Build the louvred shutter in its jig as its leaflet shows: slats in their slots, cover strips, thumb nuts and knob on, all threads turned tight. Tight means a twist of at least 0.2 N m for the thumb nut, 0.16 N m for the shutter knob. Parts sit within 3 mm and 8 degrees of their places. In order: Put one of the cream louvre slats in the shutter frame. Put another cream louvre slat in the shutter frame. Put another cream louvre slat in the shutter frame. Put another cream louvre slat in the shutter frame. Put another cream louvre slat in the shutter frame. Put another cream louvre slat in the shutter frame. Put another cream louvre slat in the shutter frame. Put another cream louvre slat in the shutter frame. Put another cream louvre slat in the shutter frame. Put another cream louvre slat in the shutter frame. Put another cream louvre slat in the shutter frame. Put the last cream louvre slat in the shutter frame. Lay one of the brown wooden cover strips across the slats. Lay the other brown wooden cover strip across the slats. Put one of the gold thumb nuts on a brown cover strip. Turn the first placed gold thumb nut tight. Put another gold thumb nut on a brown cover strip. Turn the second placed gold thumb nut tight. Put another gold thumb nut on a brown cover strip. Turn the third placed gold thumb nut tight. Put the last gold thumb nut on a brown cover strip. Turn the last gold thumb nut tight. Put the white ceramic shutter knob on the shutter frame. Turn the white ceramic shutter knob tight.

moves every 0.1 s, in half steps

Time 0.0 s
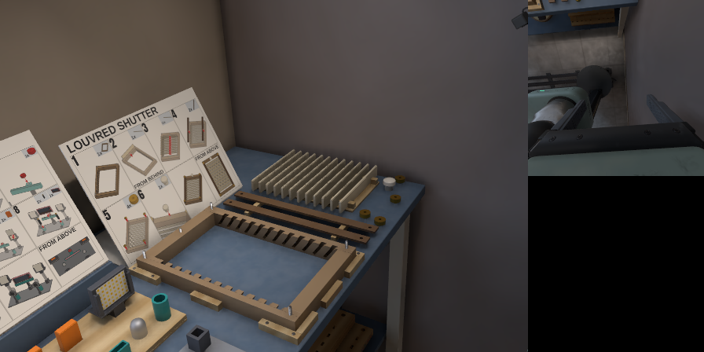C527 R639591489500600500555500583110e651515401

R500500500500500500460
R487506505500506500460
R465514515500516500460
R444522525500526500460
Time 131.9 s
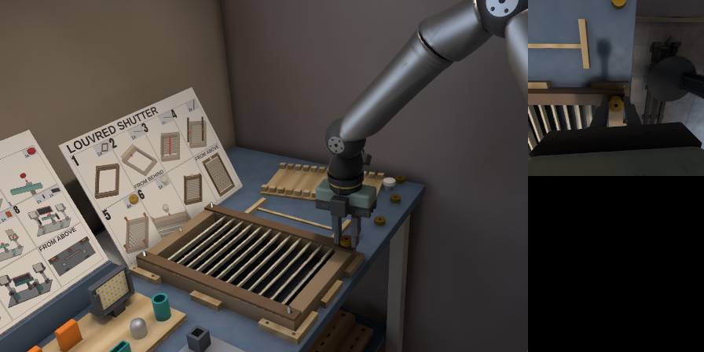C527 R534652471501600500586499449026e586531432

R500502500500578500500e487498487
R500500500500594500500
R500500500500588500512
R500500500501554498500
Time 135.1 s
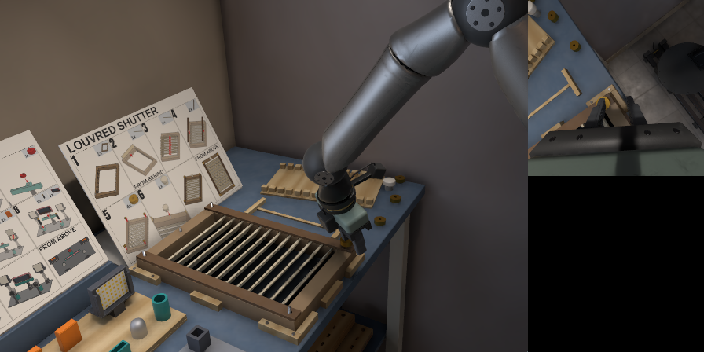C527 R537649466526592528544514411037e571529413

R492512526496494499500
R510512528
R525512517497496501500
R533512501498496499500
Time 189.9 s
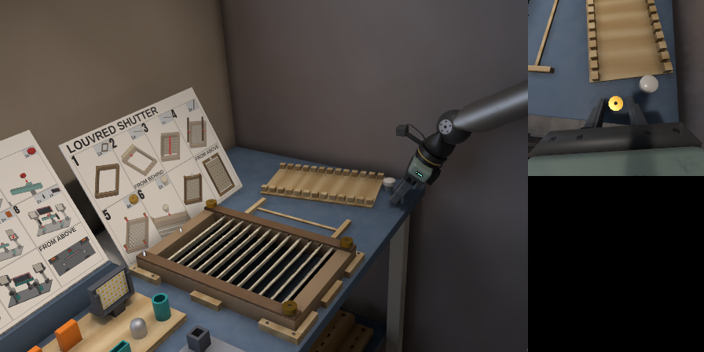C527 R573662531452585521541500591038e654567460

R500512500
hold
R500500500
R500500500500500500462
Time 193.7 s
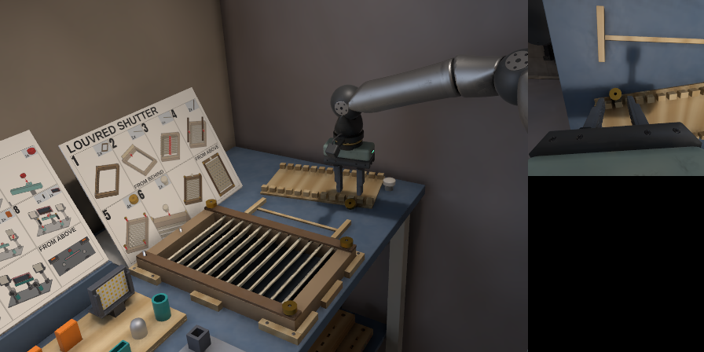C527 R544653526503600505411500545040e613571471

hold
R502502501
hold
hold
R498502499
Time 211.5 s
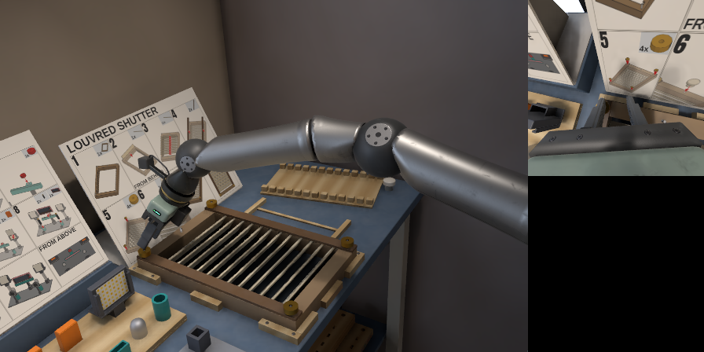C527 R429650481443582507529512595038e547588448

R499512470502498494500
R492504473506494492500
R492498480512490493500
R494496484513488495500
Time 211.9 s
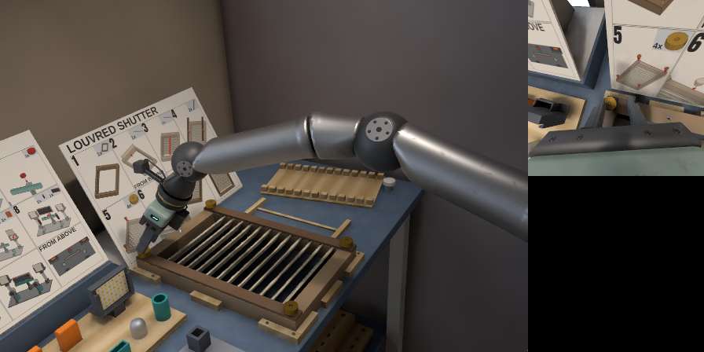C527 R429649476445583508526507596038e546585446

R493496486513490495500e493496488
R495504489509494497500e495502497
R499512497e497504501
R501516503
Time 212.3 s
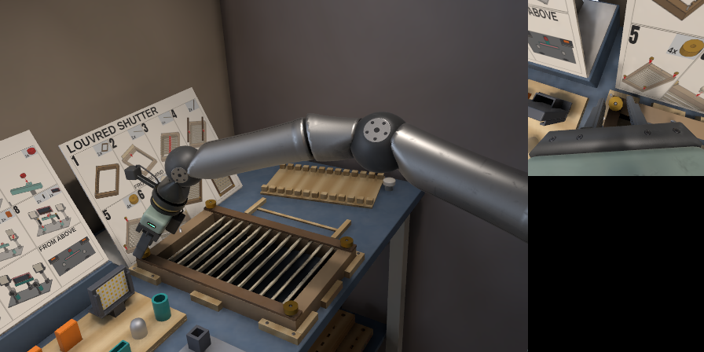C527 R428650474447584511521500598038e545585445

R500514500
R500510500
hold
hold
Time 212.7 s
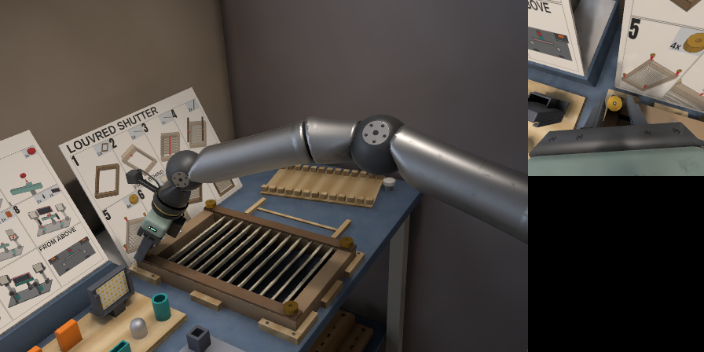C527 R428652474447584511521500598038e545586445

R500500500500500500462
hold
hold
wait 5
R502500501500502500500
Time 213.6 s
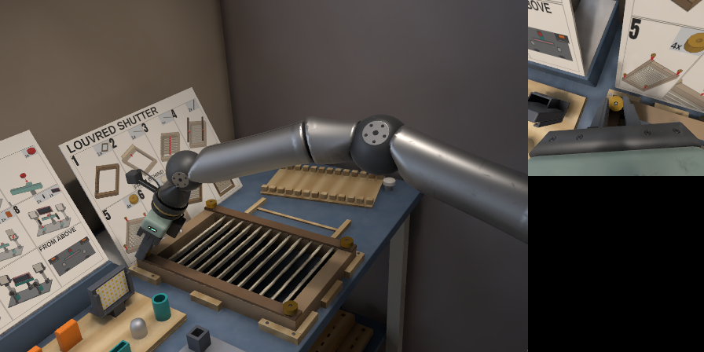C527 R428652474447584511521500598024e545586445

R502500501500516500500
R502500501500530500500
R502500501501538498500
R500500500501540498500
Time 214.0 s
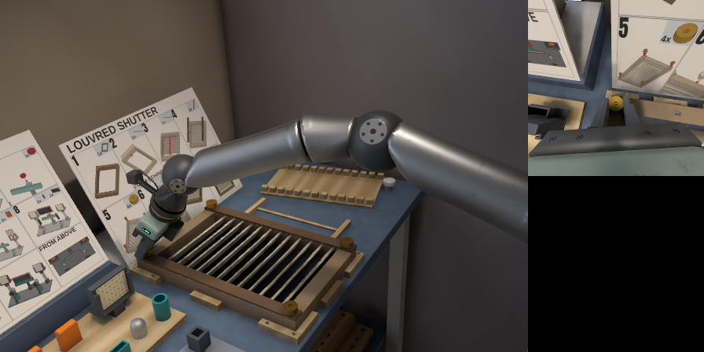C527 R428652474450584521539500592024e543583441

R500500500500540500500
R500500500500536500500
R500500500500524500500
hold
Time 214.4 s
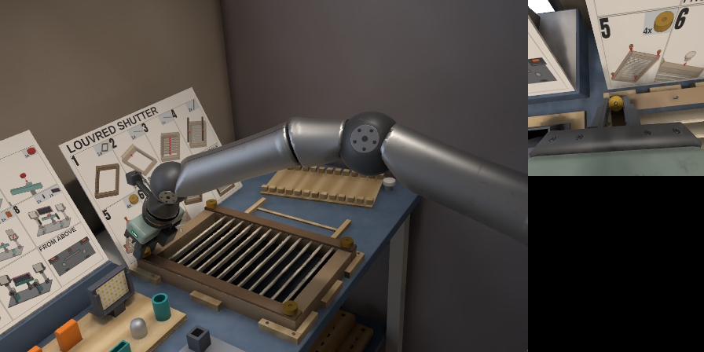C527 R428652475456584532559500581024e539581434

hold
R500500500500502500514
hold
hold
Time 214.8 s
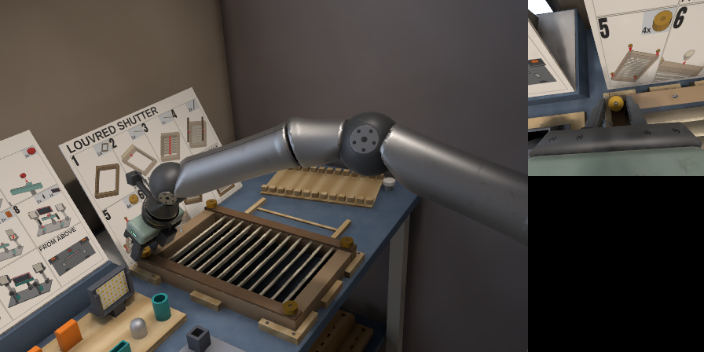C527 R428652475456584532559500580038e538581434

R500498500
R500494500
R504474501500502500500
R513454506
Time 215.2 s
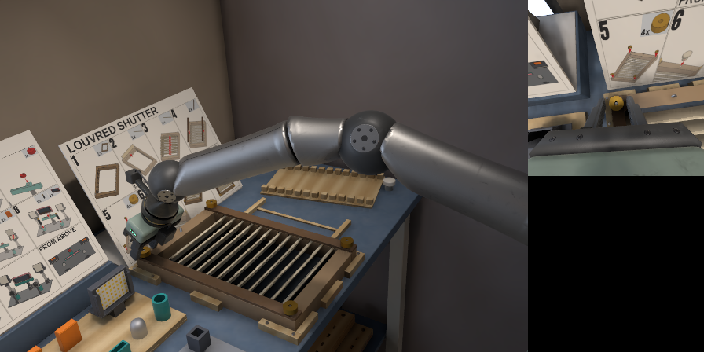C527 R428650474457584533560500580038e539579434

R545460523500502500500e541450525
R577480540498502499500
R596492548498502499500
R598498547498502499500
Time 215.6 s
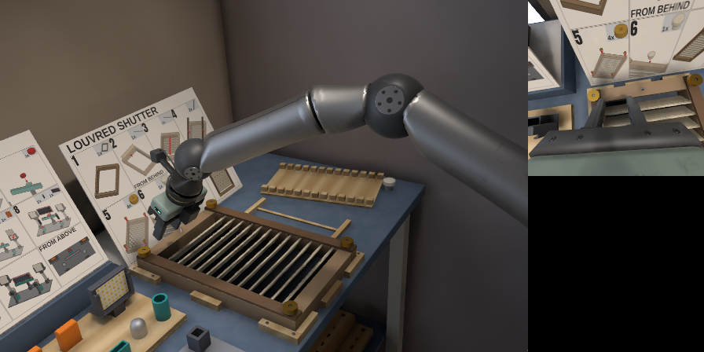C527 R443644482457584533562500579038e551566440

R599502550498502499500
R598504552498502499506
R597504549499504497500e567462526
R597502549
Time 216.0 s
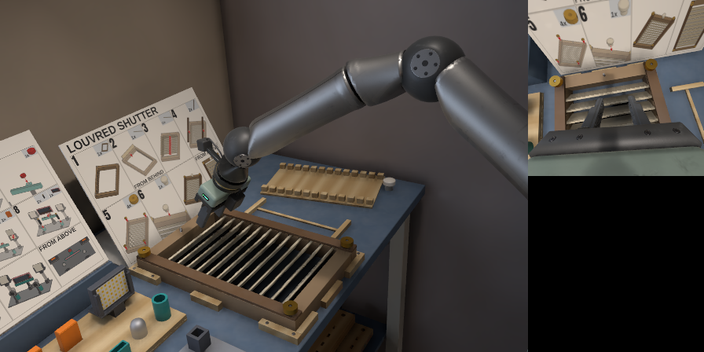C527 R465645493459585534563500577044e566556446

R599502550498502499500
R599504550498502499500
R597502549498502499500
R597502549498502499500
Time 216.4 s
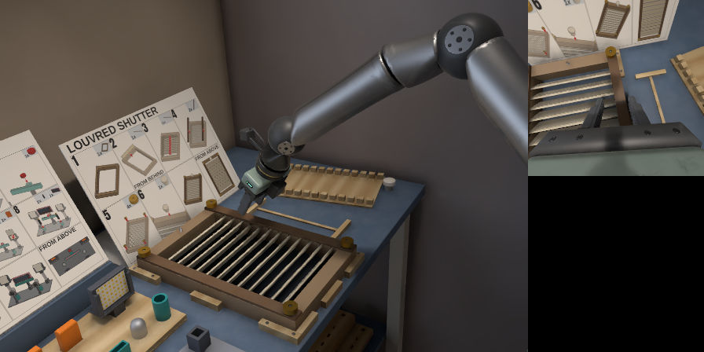C527 R487645504460585534564500576044e581549450

R599502550498504499500e570488521
R599504550e571492519
R597504549e571494517
R597502549499502497500e573498518
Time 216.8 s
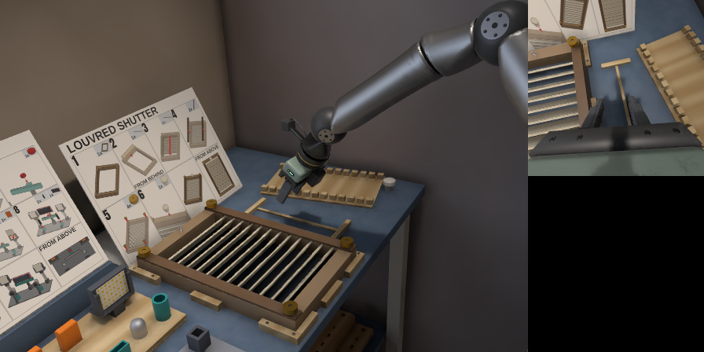C527 R508646515461585534566500575044e596547454

R599502550499504497500e574502516
R599504550
R599504550500502500500
R599502550498504499500
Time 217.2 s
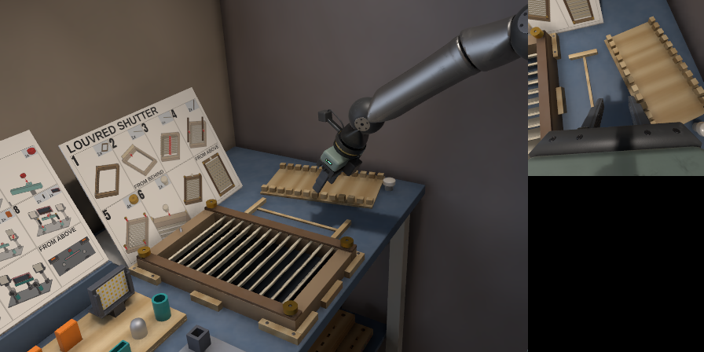C527 R531646526462586535567499574044e613548457

R597502549
R598502552500502500500
R599504550500502500500e576526508
R596504548498502499500e574530509
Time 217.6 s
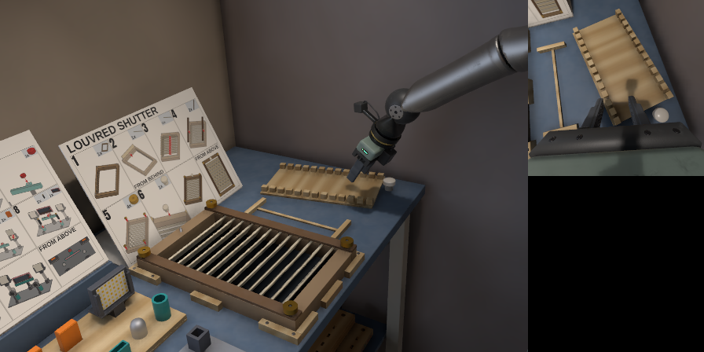C527 R552647537463586535569500573044e629552459

R591510547498504499500e565532508
R583516542
R564524531
R543528522
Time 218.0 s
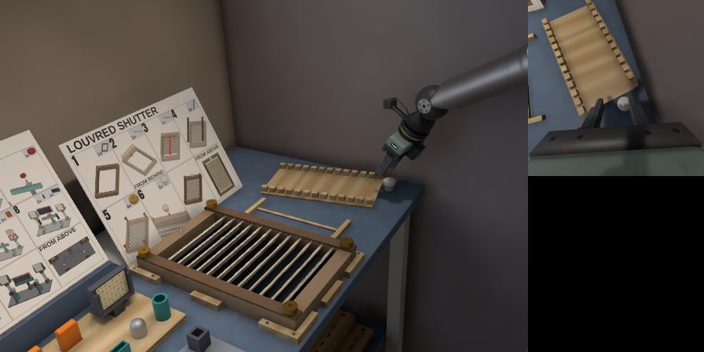C527 R570650545464587535570500572044e641559461

R521520512
hold
R500500500
hold
R500502500
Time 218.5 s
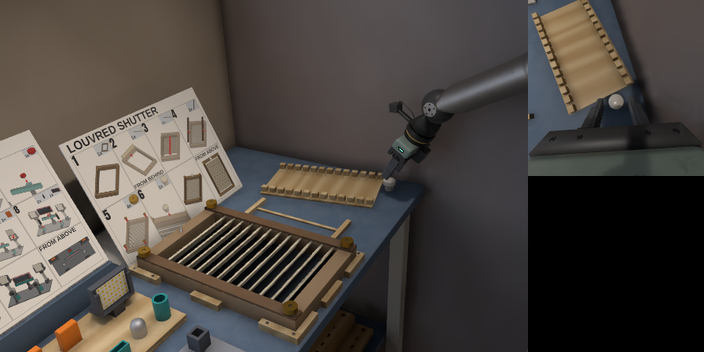C527 R573653547464587535570500571044e643561462

R496510502
R494520505
R494526505
R497530505
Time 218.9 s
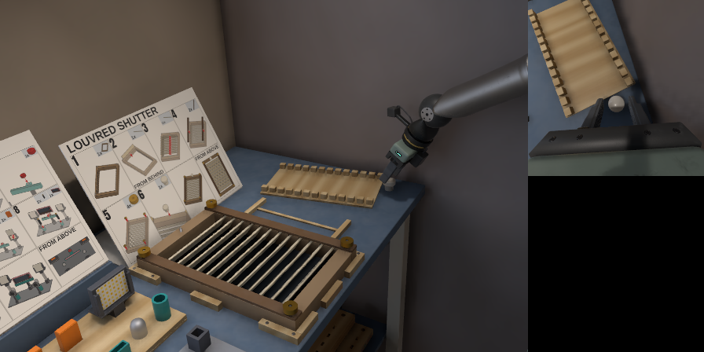C527 R572656548464587535570500571044e642563463

R499528502
R500522500
R500512500
hold
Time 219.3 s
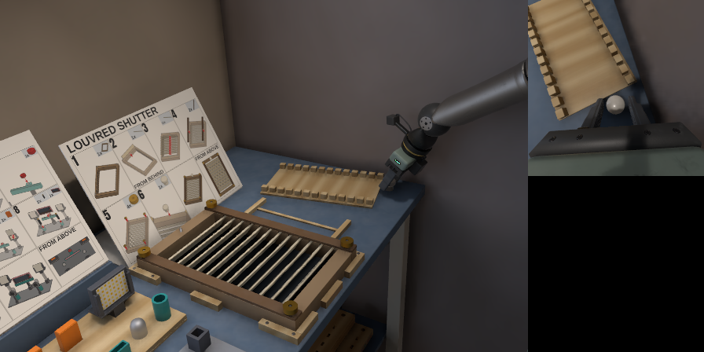C527 R572661548464587535570500571044e641566465

hold
R501500498500500500460
R501500498500500500460
R500500500500500500469
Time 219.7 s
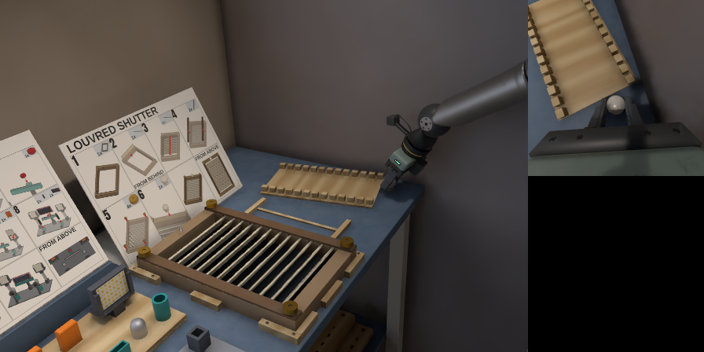C527 R572661548464587535570500571030e641566465

hold
hold
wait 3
R500476500
R498448499500498500500
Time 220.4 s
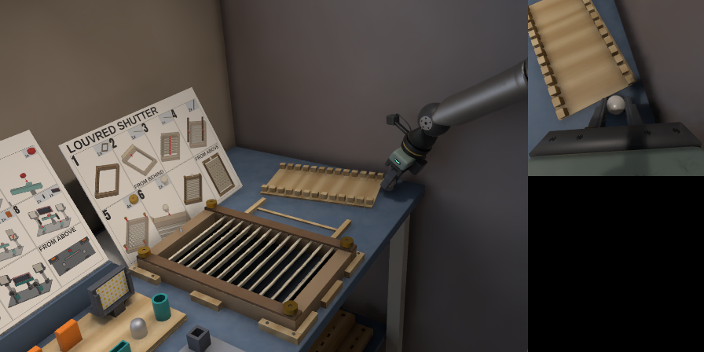C527 R572659548464587535570500571029e641565464

R485426494500490500500
R465422488500484500500e505484489
R435446478500484500500e484488499
R410478468500486500500e461492507
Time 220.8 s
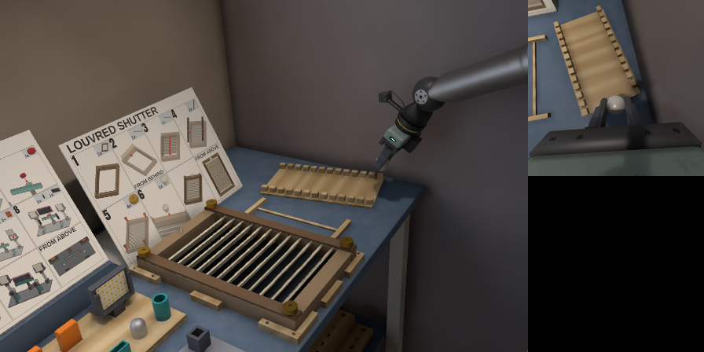C527 R564645545461587532563500578029e640560462

R395496465500486500500
R397498464500486500500
R398498465500486500500
R398498465500486500500
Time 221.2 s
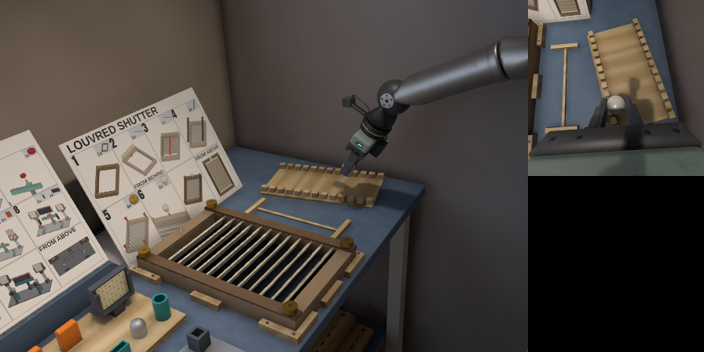C527 R541644537458587527554500584029e628560465

R398500465500486500500
R398500465502484501500
R398498465502484501500e441520513
R398498465499486502500e439524512
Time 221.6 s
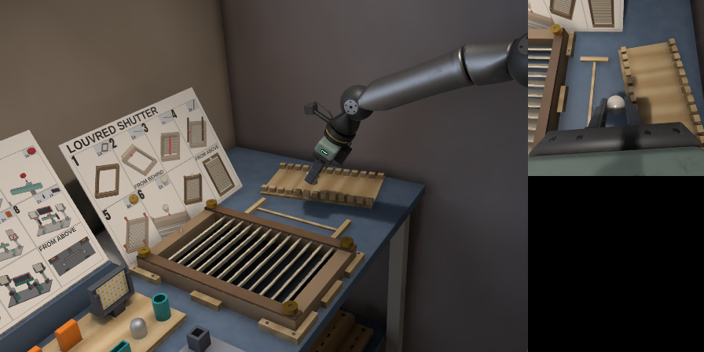C527 R518644530455587522544499590029e614563467

R398498465499486502500e434522508
R398500465500486500500e429522505
R397498464502486501500e427524501
R399500463500486500500e426530498
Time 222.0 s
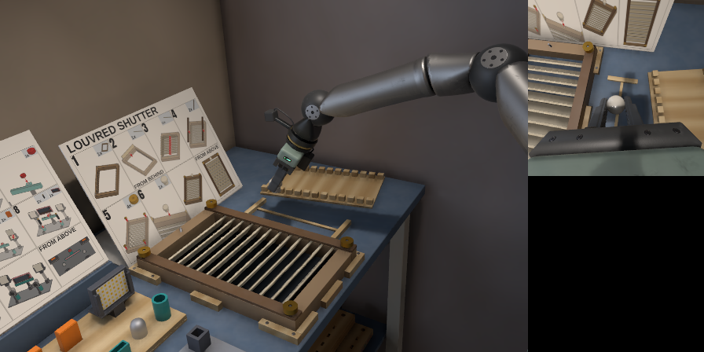C527 R495644522453587517534500594029e599568468

R400498466500486500500e423534496
R398500465502486501500e418536493
R398498465502486501500e415538486
R397498464500486500500e411544478
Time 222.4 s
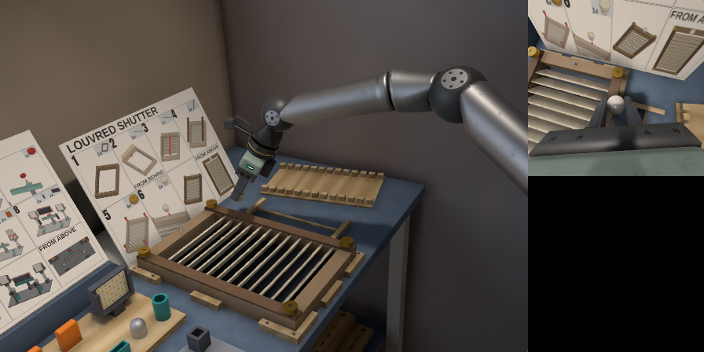C527 R473643514451587512523500597029e581576467

R397498464500486500500e406550470
R401500464502488501500
R410502465502488501500
R422508466502488501500
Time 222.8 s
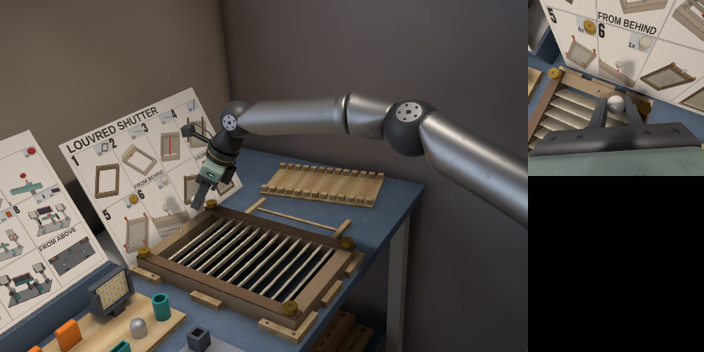C527 R451643506451587506513500599029e559588458

R448518470
R476522474
R491514484
R495506494
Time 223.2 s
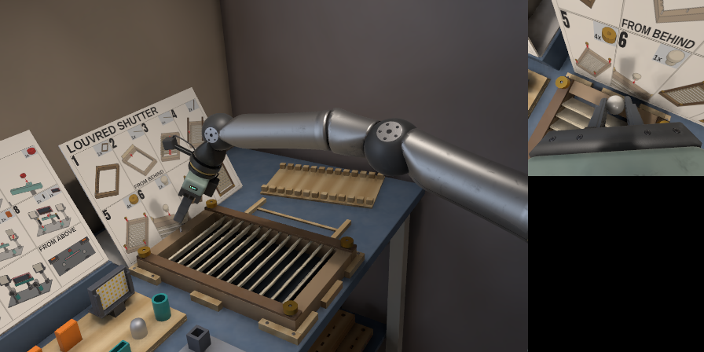C527 R444647501450586506510499599030e552592454

hold
hold
hold
R496502495495500494500
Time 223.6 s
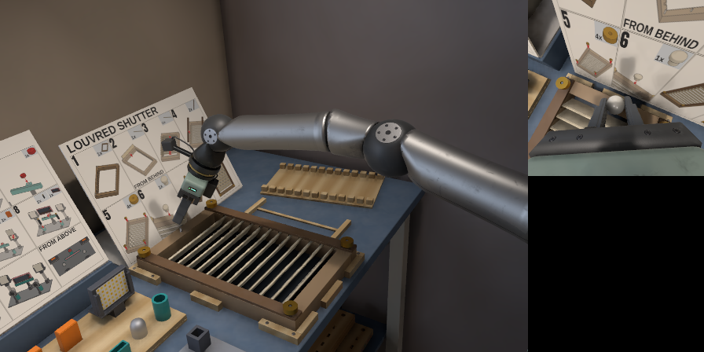C527 R443647501451587505510500599030e552592454

R496504488491498489500
R494508484493498493500
R497506491497500498500
R498506496
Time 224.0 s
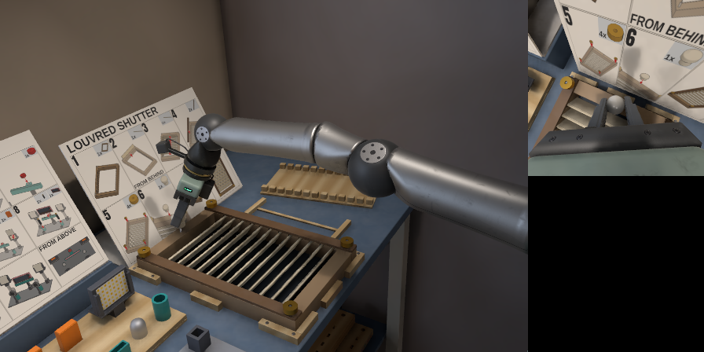C527 R442649498454589501510504599030e544598447

R498508496
R504504498
R507502500
R504504501
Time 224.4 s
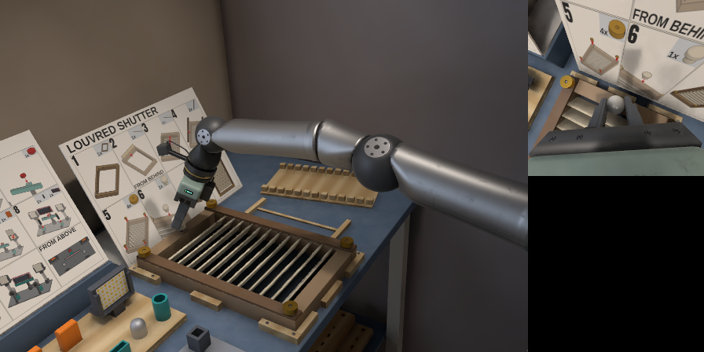C527 R443650497454589500509504599030e546597449

R502506501
hold
hold
R504504501
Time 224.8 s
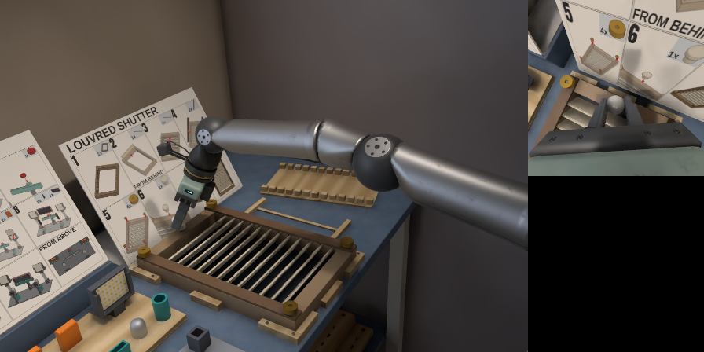C527 R443650497454589500509504599030e547597449

R504502501
R503502499
R499502497
R497502501
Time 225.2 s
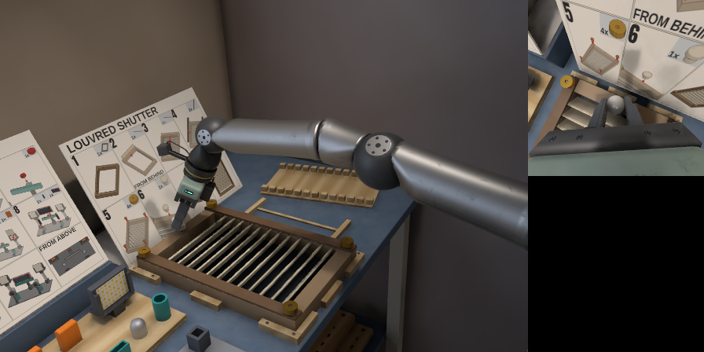C527 R443650497454589501509504599030e547596450

R496502502
R499502504
R504500505
R505500503
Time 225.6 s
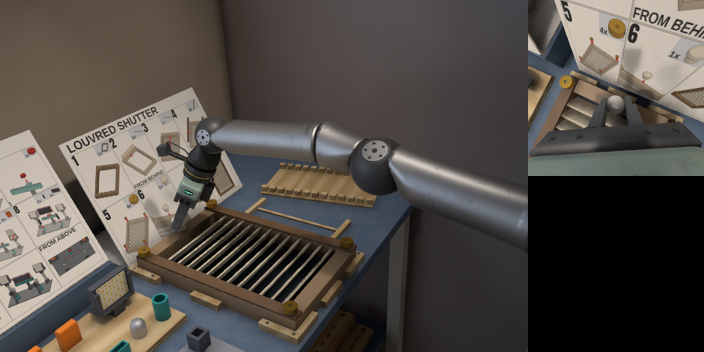C527 R443650497454589500509505599030e545598448

R504500501
hold
R502502501
hold
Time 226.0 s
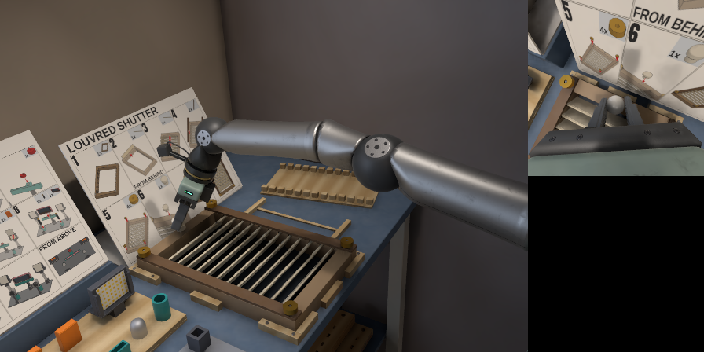C527 R443650497454589500509504599030e547597449

hold
hold
R502506501
R502508501501504498500
R502506501501516498500
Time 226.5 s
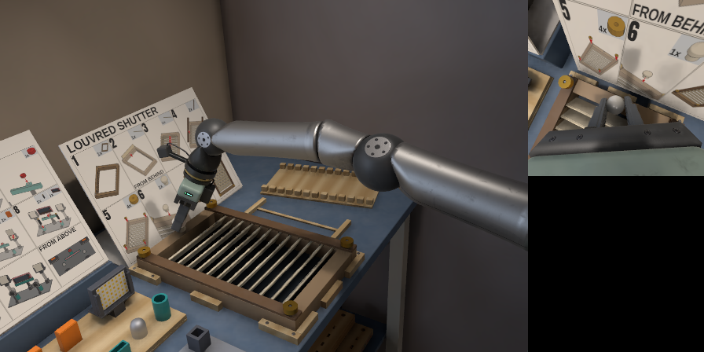C527 R443651497454589502512504599030e547597450

R501506503501530498500
R501506503500538500500
R502506501500540500500
R502506501500538500500
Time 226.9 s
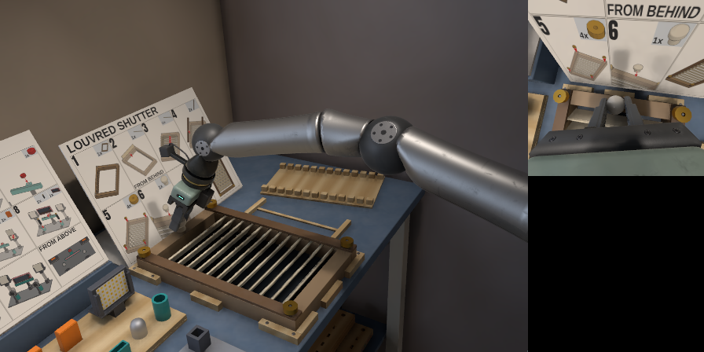C527 R443651498456589515539504592030e550590451

R502506501499538497500e491488489
R502506501499538497500
R502506501501538498500
R502506501500540500500
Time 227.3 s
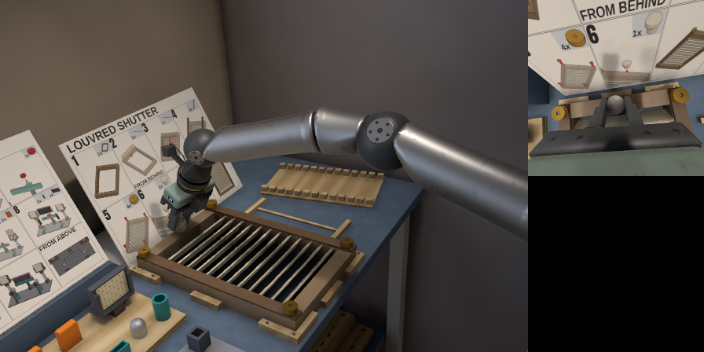C527 R443651498462589527564504577030e548586448

R502506501498536499500
R502504501499522497500
hold
R501504498
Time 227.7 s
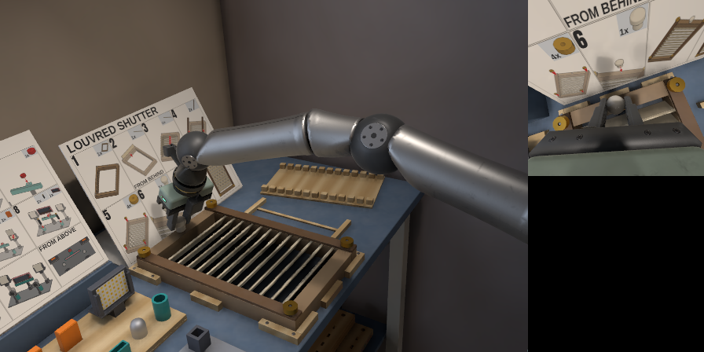C527 R443651498466589531574504567030e545586445

hold
R501506498500500500510
R501506498500500500505
R499500502
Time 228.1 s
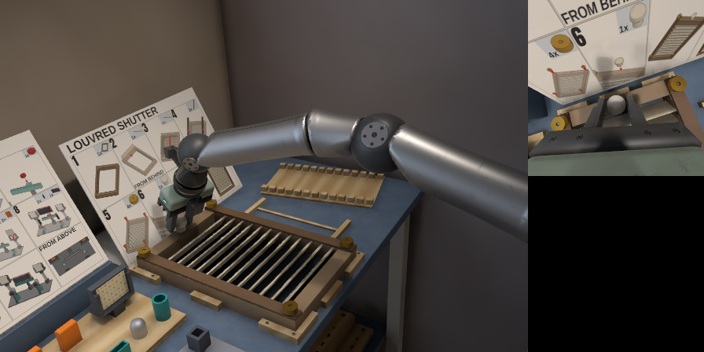C527 R443652498466589531574504567035e545586445

R495498511503492499500
R491502520507486500500
R489502524509484501500
R489502519509480501500
